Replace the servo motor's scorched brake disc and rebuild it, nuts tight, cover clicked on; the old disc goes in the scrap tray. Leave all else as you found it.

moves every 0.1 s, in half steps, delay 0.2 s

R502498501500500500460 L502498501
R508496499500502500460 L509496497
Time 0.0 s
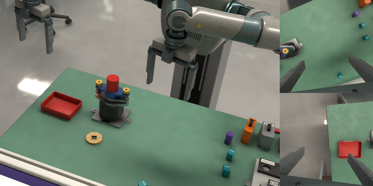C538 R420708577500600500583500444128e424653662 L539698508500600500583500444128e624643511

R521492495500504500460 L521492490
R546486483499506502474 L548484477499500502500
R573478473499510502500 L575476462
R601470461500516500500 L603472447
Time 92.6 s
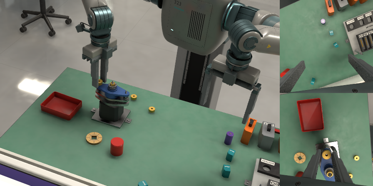C538 R482726549500600500562500578033e454625623 L581698486500600500583500444128e659651514

R500500503500402500500
R500500503500368500500
R499500502500354500500
R499500502500352500500e470548498
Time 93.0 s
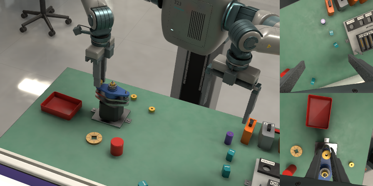C538 R482726550500600500521500598025e450629623 L581698486500600500583500444128e659651514

R499500502500352500500
R500500500500352500500
R500500500500352500500
R500500500500354500500e482542495
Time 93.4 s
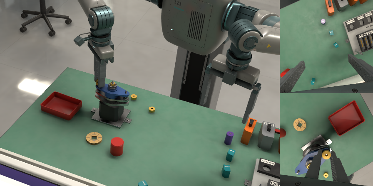C538 R482726550499600500437500577025e445637624 L581698486500600500583500444128e659651514

R500500500500356500500
R501500498500358500500
R501500498500358500500e489536492
R501500498500358500500
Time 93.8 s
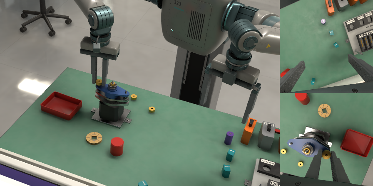C538 R481726550499600500400499501025e441644624 L581698486500600500583500444128e659652514

R503500500500358500500
R503500500500358500500e491532491
R503500500500358500500
R504500498500358500500
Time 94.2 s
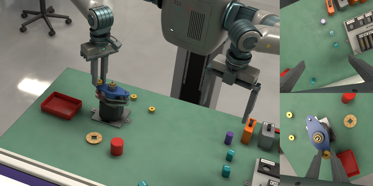C538 R481726550499600500434500425025e439649623 L581698486500600500583500444128e659651514

R504500501501358498500
R504500501501358498500e496528492
R504500501501358498500
R504500501501360498500
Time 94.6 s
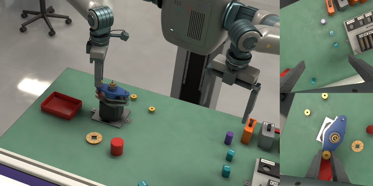C538 R481726550499600500513500401025e438654623 L581698486500600500583500444128e659651514

R504500501503360500500
R503500502502358501500e499524492
R503500502502358501500
R503500502500372500500
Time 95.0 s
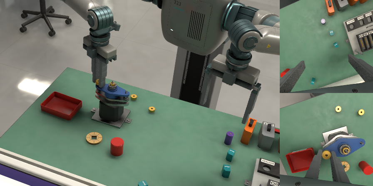C538 R481726549500600500583500445025e437658622 L581698486500600500583500444128e659651514

R502500504500416500500
R502500504500474500510
R502500504500544500508e505490496
R502500504500598500500
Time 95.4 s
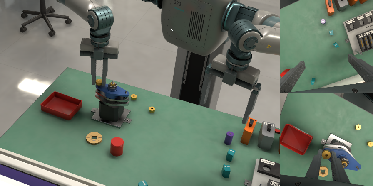C538 R481726549500600500600500497030e436661622 L581698485500600500583500444128e659651514

R500498503500628500500
R500498503500638500500
R499498502500640500500e507476500
R499498502500642500500
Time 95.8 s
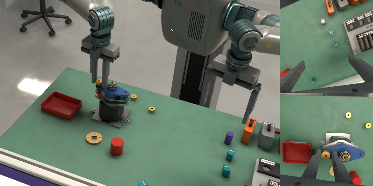C538 R482727550500600500577500436033e437658622 L581698486500600500583500444128e659651514

R499498504498642499500
R500498503497642500500
R498498503499640502500e507478500
R499498502500640500500
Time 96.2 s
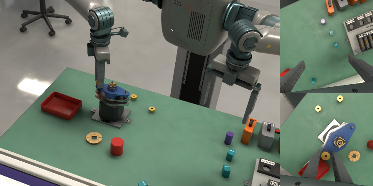C538 R482726550500600500502500400033e438654623 L581698486500600500583500444128e659651514

R500498503498640499500e510472500
R500498503498642499500
R500498503497642500500
R500498503500640500500e513472499
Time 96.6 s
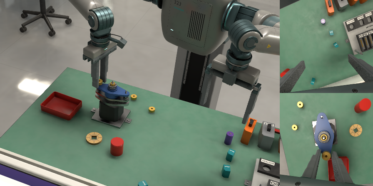C538 R482726549500600500426500433033e440649623 L581698485500600500583500444128e659651514

R500498503500640500500
R499498502500640500500
R499498504499642502500e517466500
R498498503497644500500
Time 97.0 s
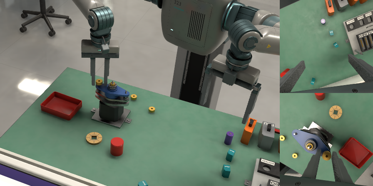C538 R482726549500600501401500512033e442643623 L581698485500600500583500444128e659651514

R500496503497646500500
R500498503498648499500e524462497
R500498503500648500500
R499498502500648500500
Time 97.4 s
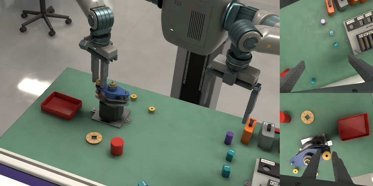C538 R482726550500600500446500584033e445637624 L581698486500600500583500444128e659651514

R499498502500626500500
R499498504500578500500
R499498504500512500467
R499498504500438500500
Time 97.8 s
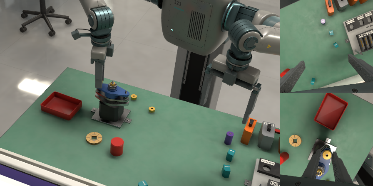C538 R482726549500600500519500598033e449630623 L581698485500600500583500444128e659651514

R499500502500388500500e478536497
R499500502500360500500
R499500502500352500500
R500500500500350500500
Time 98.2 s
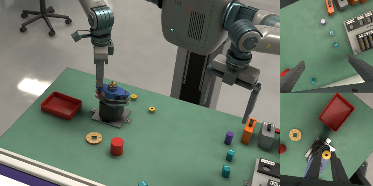C538 R482726550499600500468500595025e446634624 L581698486500600500583500444128e659651514

R500500500500352500500e482542495
R500498500500354500500
R501498498500356500500
R501498498500358500500
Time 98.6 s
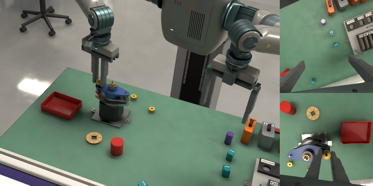C538 R482726550499600500406499535025e443641624 L581698486500600500583500444128e659652514

R501498498500358500500e487534494
R501498498500358500500
R503498500500358500500
R504498498501358498500e492532494
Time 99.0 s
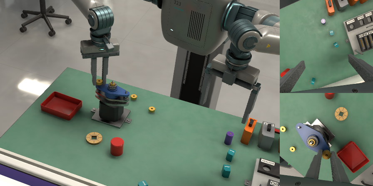C538 R481726550499600500412499452025e440647623 L581698486500600500583500444128e659651514

R504498498501358498500
R506498499501358498500
R504498501501358498500e492532494
R504498501501358498500
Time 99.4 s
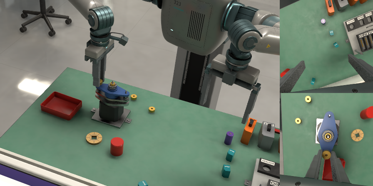C538 R481726550499600500479500402025e439652623 L581698486500600500583500444128e659652514

R504498501501356498500e495526494
R504498501501358498500
R506498502501358498500
R503498502501358498500e499526492
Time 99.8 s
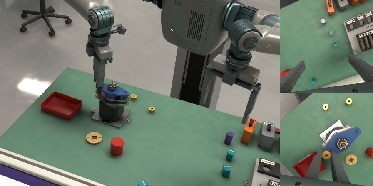C538 R481726549499600500560500420025e437656622 L581698486500600500583500444128e659651514

R503496502501358498500
R502494504500384500500
R502490504500426500500
R502492504500464500500
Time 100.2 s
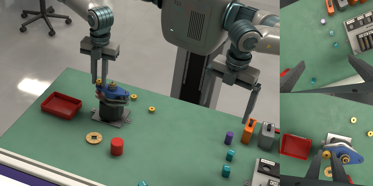C538 R481726549500600500599500490025e437660622 L581698485500600500583500444128e659652514

hold
R500496503
hold
hold
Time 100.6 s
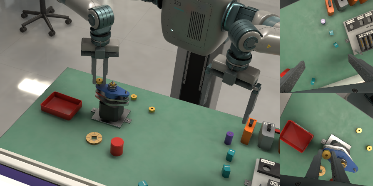C538 R482725549499600500600501505025e437661622 L581698485500600500583500444128e659651514

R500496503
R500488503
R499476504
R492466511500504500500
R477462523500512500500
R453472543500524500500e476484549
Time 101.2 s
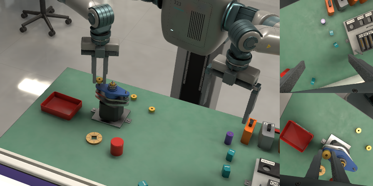C538 R482723550500600500600500505025e437659622 L581698486500600500583500444128e659651514

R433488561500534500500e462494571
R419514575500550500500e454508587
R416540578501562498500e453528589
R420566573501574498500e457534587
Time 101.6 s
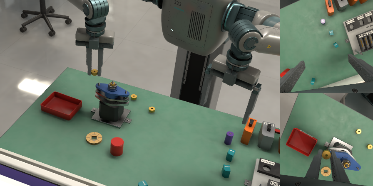C538 R473719557499600500599501490025e431658634 L581698485499600500583500444128e659651514

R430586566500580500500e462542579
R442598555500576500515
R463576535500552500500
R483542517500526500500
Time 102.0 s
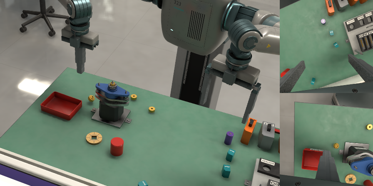C538 R460731569500600500585500448003e424664648 L581698486500600500583500444128e659651514

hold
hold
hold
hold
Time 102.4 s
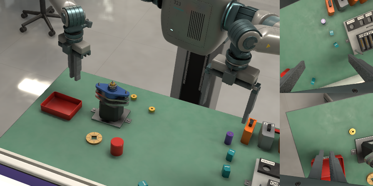C538 R456739572500600500575500434017e423667651 L581698486500600500583500444128e659651514

hold
R500498503500500500525
hold
hold
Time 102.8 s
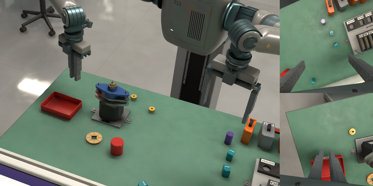C538 R456739572500600500575500434035e423667651 L581698486500600500583500444128e659651514

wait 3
R512498501
R529496501
R559496500
R585496501
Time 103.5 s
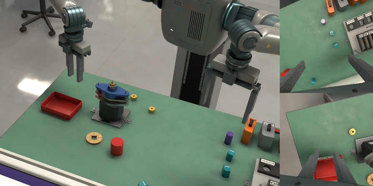C538 R457739572500600500575500434042e423667650 L581698486500600500583500444128e659651514

R608500499
R618506499e525490432
R605518500
R585528501
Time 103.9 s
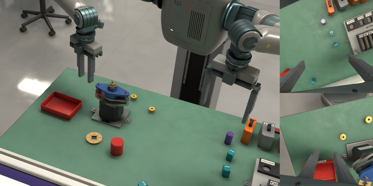C538 R472738572500600500575500434042e426666641 L581698486500600500583500444128e659651514

R552532502
R528528502
R508516503
R503508502
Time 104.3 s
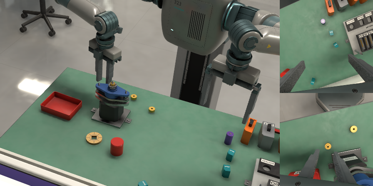C538 R486743571499600500575500434042e429667633 L581698485500600500583500444128e659651514

hold
hold
hold
R499500504506516495500
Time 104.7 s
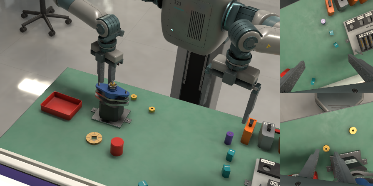C538 R487745571500600500575500434042e429668633 L581698486500600500583500444128e659651514

R499504509511534488500
R500508510517552480500
R502510511518564474500e487524522
R505510511518576467500e480528540
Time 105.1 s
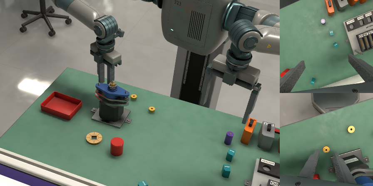C538 R487746572506600505563500423042e428670634 L581698486500600500583500444128e659651514

R506510509516584463500
R505510506511590456500
R506510502506592453500
R503508500499592453500
